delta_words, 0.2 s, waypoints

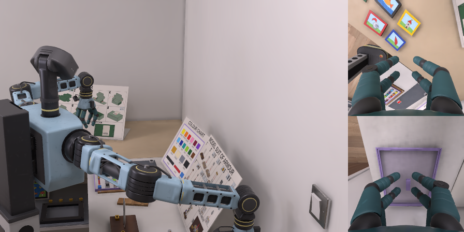R 226 880 1256, -1 100 0, -20 0 98, 22, tips 19 -19 131, 19 20 131, -19 19 131, -19 -20 131. L -407 765 2206, 0 100 0, 63 0 78, 27, tips 19 22 131, 19 -22 131, -19 -21 131, -19 21 131. Base. Camera 931, 1 31 95, 100 -2 0

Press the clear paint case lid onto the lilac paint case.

R right 1 down 3 tipright 1 close 1t500500500i500501500m500500500r500499500 L right 0 tipaway 0 open 1t500500500i500501500m500500499r500500500 B500500500
